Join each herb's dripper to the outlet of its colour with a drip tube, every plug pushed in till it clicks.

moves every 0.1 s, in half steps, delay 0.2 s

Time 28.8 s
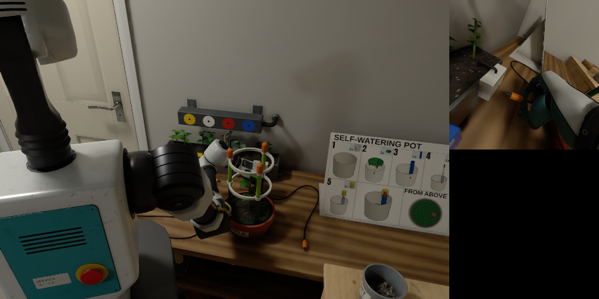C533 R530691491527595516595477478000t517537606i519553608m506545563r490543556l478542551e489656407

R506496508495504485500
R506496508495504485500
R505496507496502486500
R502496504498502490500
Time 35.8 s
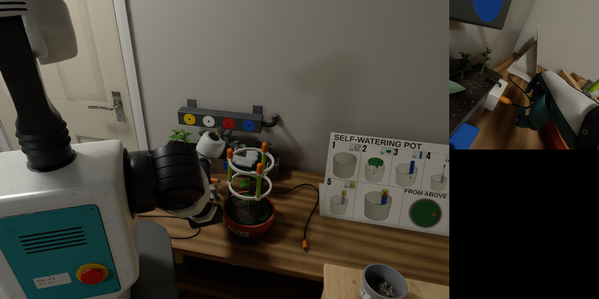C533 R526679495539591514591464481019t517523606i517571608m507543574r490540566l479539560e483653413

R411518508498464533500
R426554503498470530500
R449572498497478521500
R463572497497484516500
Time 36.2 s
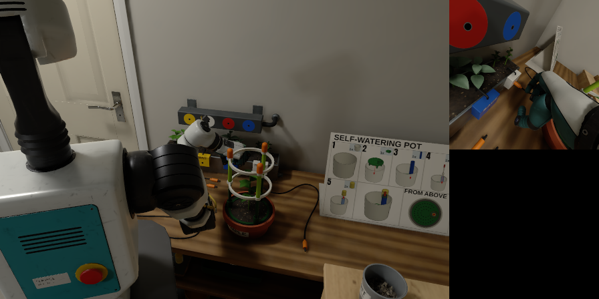C533 R507675498513597521599486505019t517523606i517571608m507543574r490540566l479539560e478656410

R477560496499490510500
R484546497501494508500
R491524498500496506500
R497506497
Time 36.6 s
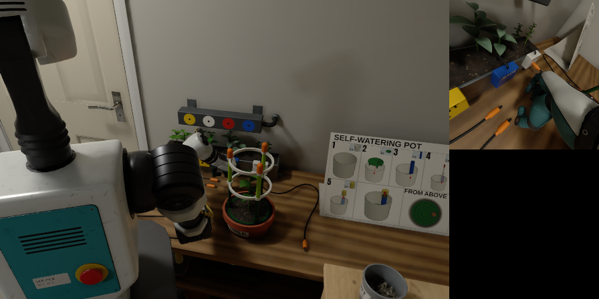C533 R498691498498598520598499518019t517523606i517571608m507543574r490540566l479539560e476659404

hold
hold
hold
hold
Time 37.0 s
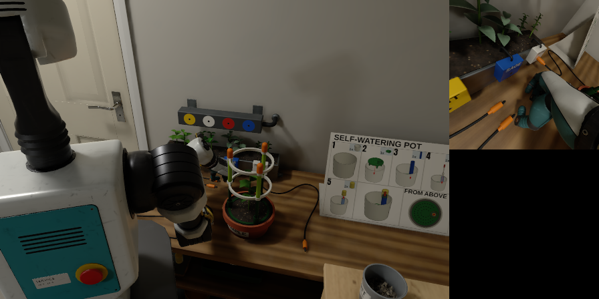C533 R497694498495598520598501520019t517523606i517571608m507543574r490540566l479539560e477660403

hold
R500496497
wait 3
B501502501
B505510502
B512521504
B518531507
B522540510
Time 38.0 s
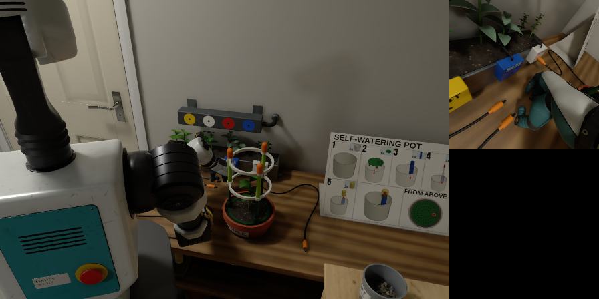C533 R496694498495598520598501520019t517523606i517571608m507543574r490540566l479539560e475660404

B526547511
B529552512
B530556513
B530556513
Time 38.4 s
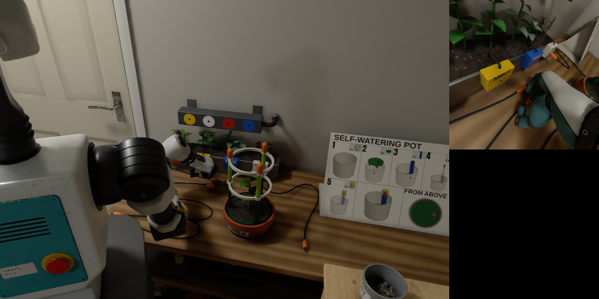C533 R472694505494598520597501523019t517523606i517571608m507543574r490540566l479539560e455660410

B530555513
B529552512
B525545510
B521539509
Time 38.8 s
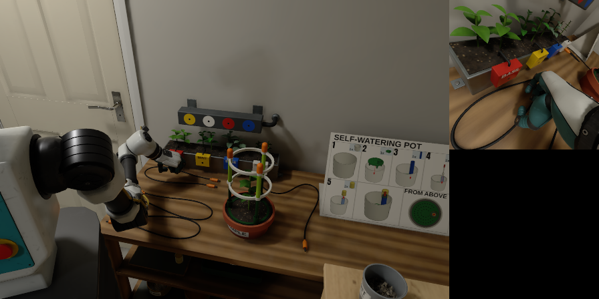C533 R439694514494598520596501526019t517523606i517571608m507543574r490540566l479539560e425660418

B516529507
B511519505
B505508502
hold
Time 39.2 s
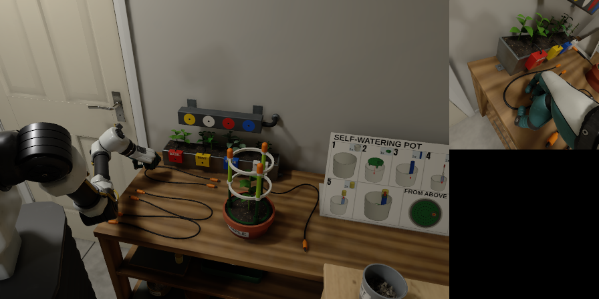C533 R415694519493598519596501529019t517523606i517571608m507543574r490540566l479539560e405660422

hold
hold
hold
hold
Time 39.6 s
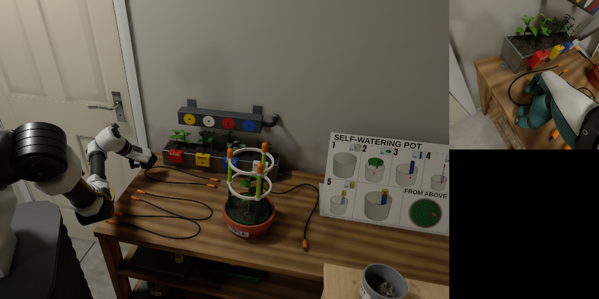C533 R413694519493598519596501529019t517523606i517571608m507543574r490540566l479539560e402660423

hold
hold
hold
R500510497
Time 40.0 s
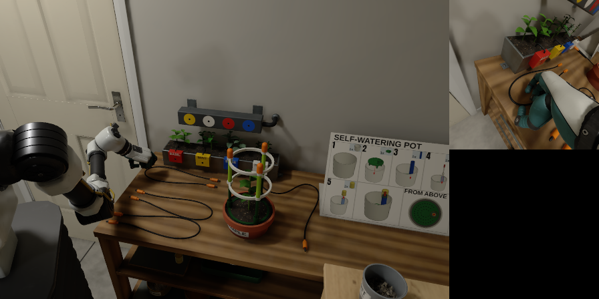C533 R413694519493598519596501529019t517523606i517571608m507543574r490540566l479539560e402660423

R498522496
R500530494501500498500
R500530494
R498526496
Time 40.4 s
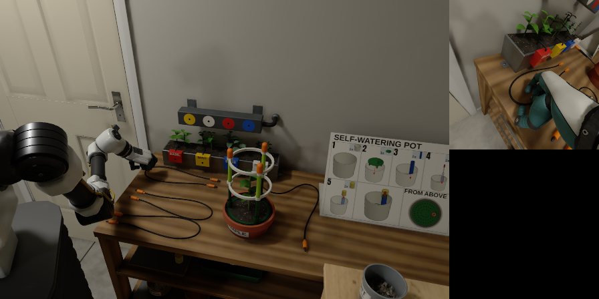C533 R413697519493598519596501529019t517523606i517571608m507543574r490540566l479539560e402660423

R498520499
R498514499
R500510497
R500504497
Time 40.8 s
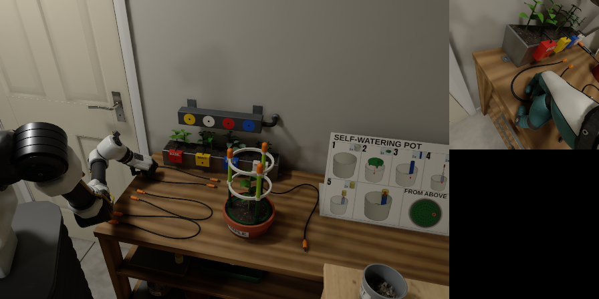C533 R413703519494598520596500530019t517523606i517571608m507543574r490540566l479539560e402661422

hold
hold
Rt501505500i501495500
hold
Ri500495500
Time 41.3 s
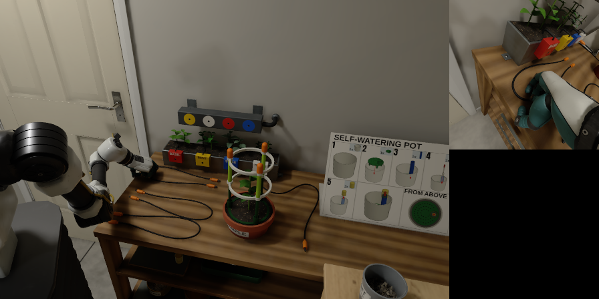C533 R413705519494598520596500530019t517523606i517570608m507543574r490540566l479539560e402661421

Ri500495500
Rt500501500i500495500
Rt500502500i501495500
Rt500503500i501495500
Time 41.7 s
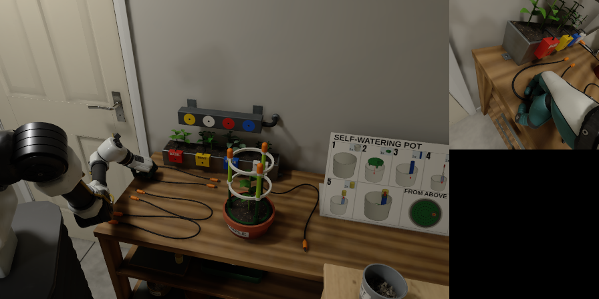C533 R413705519494598520596500530011t518528606i518564608m507543574r490540566l479539560e402661421

Rt500504500i501495500
Rt500504500i500495500
Rt500504500i500495500
Rt500504500i500495500
